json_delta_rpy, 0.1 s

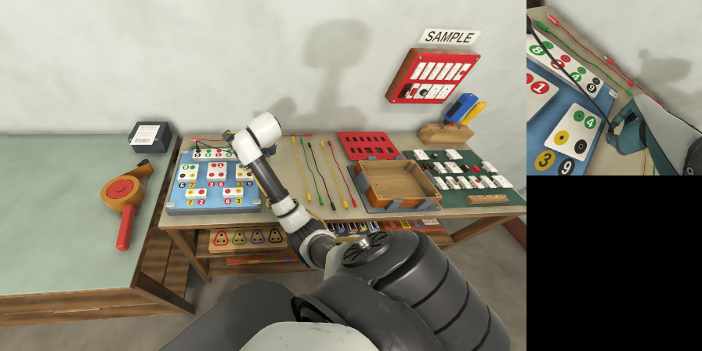R 473 -371 52, -15 3 -99, 78 -61 -14, 0, tips 15 35 124, 16 54 126, 7 44 64, -10 42 57, -22 41 52. Base. Head -38 46. Camera 95 -53 578, 48 -42 -77, -61 -79 5

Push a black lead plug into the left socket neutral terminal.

{"arm": {"position": {"x": 0.6, "y": 0.4, "z": 1.3}, "rotation": {"roll": 0.0, "pitch": 0.0, "yaw": 0.5}, "grip": 0.01}}
